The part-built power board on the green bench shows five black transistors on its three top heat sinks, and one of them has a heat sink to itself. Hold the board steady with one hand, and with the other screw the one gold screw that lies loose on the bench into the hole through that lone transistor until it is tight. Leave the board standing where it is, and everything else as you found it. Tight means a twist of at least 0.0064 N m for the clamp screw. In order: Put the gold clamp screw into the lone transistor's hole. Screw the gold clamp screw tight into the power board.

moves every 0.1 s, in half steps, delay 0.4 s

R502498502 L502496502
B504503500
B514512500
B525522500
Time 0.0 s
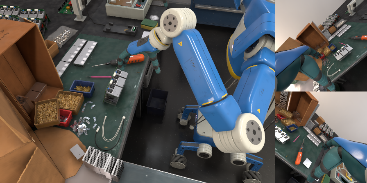C550 R518623479500600500403500525096t515488623i521606624m504606625e575591549 L503628383500600500597500475096t515512623i521394624m504394625e564626319

L491506493 B533530500
B536532500
B532528500
R508494497 B523519500
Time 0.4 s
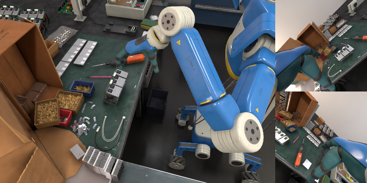C550 R515623478499600499403500525096t515488623i521606624m504606625e572591547 L500626382500600500597500475096t515512623i521394624m504394625e561626318

B511508500
hold
hold
hold
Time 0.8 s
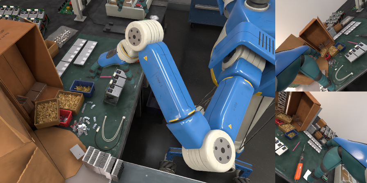C550 R494624466501600501403501525096t515488623i521606624m504606625e553591537 L479629370501600501597499475096t515512623i521394624m504394625e542626308

hold
hold
hold
hold
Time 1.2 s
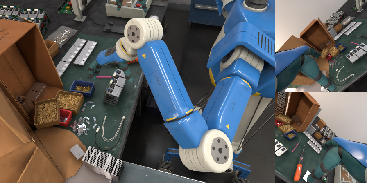C550 R496623469500600500403500525096t515488623i521606624m504606625e553591538 L481627373500600500597500475096t515512623i521394624m504394625e541625308

hold
hold
hold
Rm500499500
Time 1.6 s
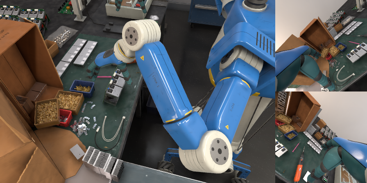C550 R495623467500600500403500525096t515488623i521606624m504606625e552591537 L480628371500600500597500475096t515512623i521394624m504394625e541626308

Ri498500500m500485500
Ri496500500m500453485
Ri495500500m501446465
Rm502460454
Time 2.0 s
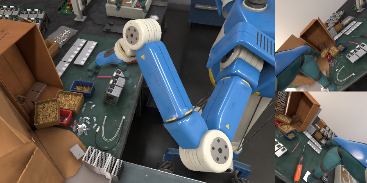C550 R495623468500600500403500525096t515488623i521606624m504606625e552591538 L480628372500600500597500475096t515512623i521394624m504394625e541626308

Ri498500500m502484466
hold
Rm500499494
hold
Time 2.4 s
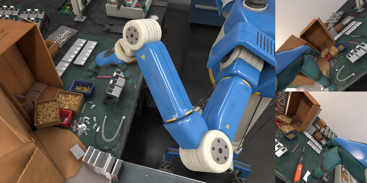C550 R495623468500600500403500525076t515488623i517605624m505553600e552591537 L480628372500600500597500475096t515512623i521394624m504394625e541626308

R504504500502496502500t500511501i500489501 L502502504
R504514496504488504500 L501508510502500502500
R505528494506478505500t500512500i500487499 L501518514506500501500
R507538491508470505500t500510496i500487489 L499524518508502501500
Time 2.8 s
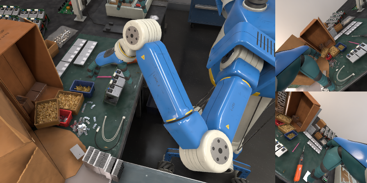C550 R495623468500600500403500525072t515488623i515605624m506544575e552591537 L480628372500600500597500475096t515512623i521394624m504394625e541626308

R509544489509468507500t500512490i500486483 L500528522508502503500
R509544487511466509500t501512484i501490486 L500530524506502503500
R509544489511466507500t501510486i501490493 L500530522506500503500
R507544489511466507500t501511492i501490498 L500528520508500501500
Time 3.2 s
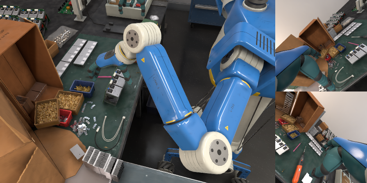C550 R495628467497600504401497514051t515501624i516590624m506544574e552593538 L480631374500600503597501475096t515512623i521394624m504394625e542628308

R507546489509466507500t500510497i501488500 L500530522508502501500
R509546489509466507500t501512499 L498530522508502503500
R509546489511466507500i501495500 L498530522508502503500
R507544489511466509500i501496500e507518509 L500528522508500503500
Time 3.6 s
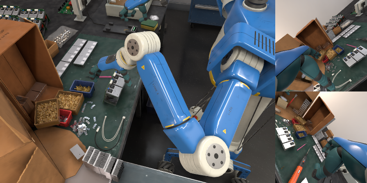C550 R496638464490599511401492488027t517516608i516573608m506544574e553599541 L479638378498600508596504474096t515512623i521394624m504394625e542634309

R507544489511466509500t500501500i500499499e507520509 L500528522508500503500
R509544489511466507500t500499498i501493497m500500499 L500530522508502503500
R509546489509466507500t500499500i500499500m500500501 L500530522508502501500
R507546489509466507500t500503499i500496499m501500500 L500530522506502501500
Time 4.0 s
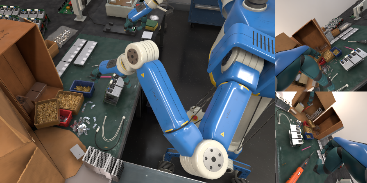C550 R497648462482597515408488463010t517529606i518564608m506543574e554605544 L478645383497599515596507473096t515512623i521394624m504394625e543641309

R507546491511468507500t501510497i501492496m501500498 L500528522506500503500
R507544489511466507500t500501500i500499500m500500501 L500530522508500503500
R509544489509466509500t500499502i499505502 L500528522508502503500
R507546491509466509500i499506503 L498528522508502503500
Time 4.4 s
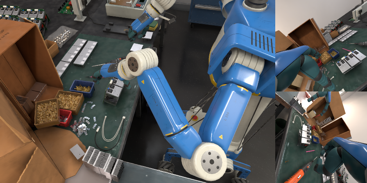C550 R498658459472595517421487440007t518529606i518560607m506543574e555610546 L478652388495598521596510473096t515512623i521394624m504394625e545647311

R507550491511466507500t500499501 L498530522508500503500
R505554494511466507500e502516500 L500530522508500503500
R507560493511466507500e500518500 L500530522508502503500e506522505
R506564496511466507500e500522500 L500530520508502501500e511528513
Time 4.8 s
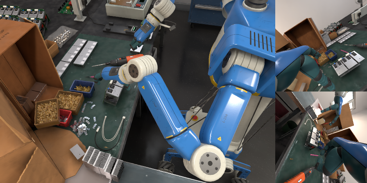C550 R499668456462591516439488422004t518533606i518560607m506543574e557615547 L477658393493596526595514473096t515512623i521394624m504394625e547653312

R506566498511466507500e498520496 L498528520506502501500
R506566498509468509500e496518494 L500530522508502503500
R506560496509470507500e494516495 L500528520506500503500
R506544498506476505500e493510493 L499520514506500501500
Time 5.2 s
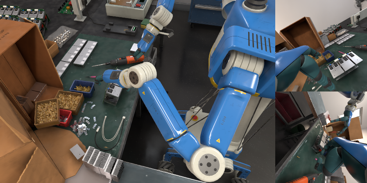C550 R499681455454588513461493408005t518532606i518561608m506543575e557620547 L476666397492594532595517473096t515512623i521394624m504394625e549659314

R504526498504486504500e493506493 L501510510
Re496502496
hold
R502496502500500500500
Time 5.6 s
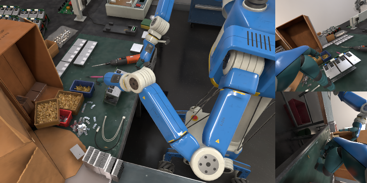C550 R500695454447584507484499401005t518532606i518561608m506543575e556624546 L476672402491592537594520473096t515512623i521394624m504394625e552665317

hold
hold
hold
hold
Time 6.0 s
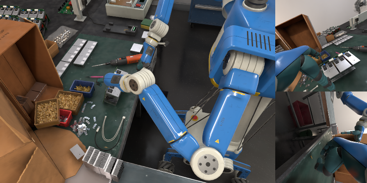C550 R500697453446584506488500401005t518532606i518561608m506543575e555625546 L476673403491592538594520473096t515512623i521394624m504394625e552667318

hold
hold
R502496500 L502494502
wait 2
R502496502
hold
R502498502 L502500500t500495501i500505501m500506500
R502506502500498500500 L500510504t500489501i500512501m500512500
R502514502 L499522510t500492501i500507501m500512500
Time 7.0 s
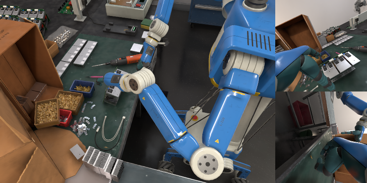C550 R500697453446584506488500401005t518532606i518561608m506543575e555624546 L476673403491592538594520473096t515512623i521394624m504394625e552666318

R500520504500498500500 L495536516t500494500i500504500m500505500
R500522504500498500500 L494544519t500499500
R500522504 L493542517t500490501i500507501m500502500
R502520502 L495534510t500498500i500503500
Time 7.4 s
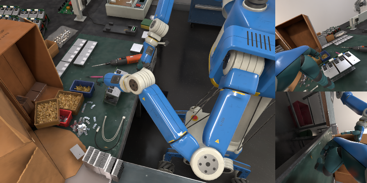C550 R500697453446584506488500401005t518532606i518561608m506543575e555624546 L476674403491592538594520473091t515506624i521401626m504400625e552667318

R502512500 L497524506500500502500t500492500i500504500m500503500
R502506500 L498516504t500502499i500499499m500501500
hold
L500500500
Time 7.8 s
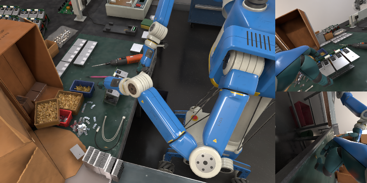C550 R500703454446584506489500401005t518532606i518561608m506543575e556629545 L474684407491592538594520473075t515497625i521408626m504407625e553672322

hold
hold
hold
R502500502
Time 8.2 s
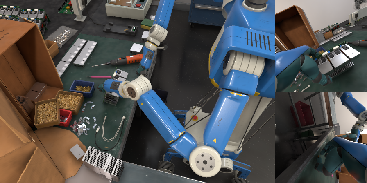C550 R500705454446584506490500401005t518532606i518561608m506543575e556630545 L473687407491592538594521473074t515497624i521408625m504408625e554673323

hold
R502500500
R502500500
R502500500
R502500502
R502500500
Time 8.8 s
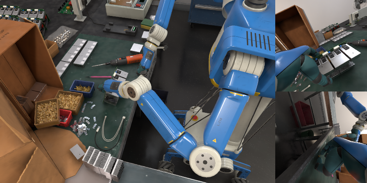C550 R500705454446584506490500401005t518532606i518561608m506543575e556630545 L473687407491592538594521473075t515498624i521408625m504408625e554673323

R502500500
hold
R500498502
hold
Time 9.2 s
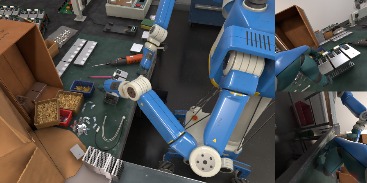C550 R500706454446584506490500401005t518532606i518561608m506543575e556630545 L473687407491592538594521473075t515498624i521408625m504408625e554673323

hold
hold
R502498500
R502500500
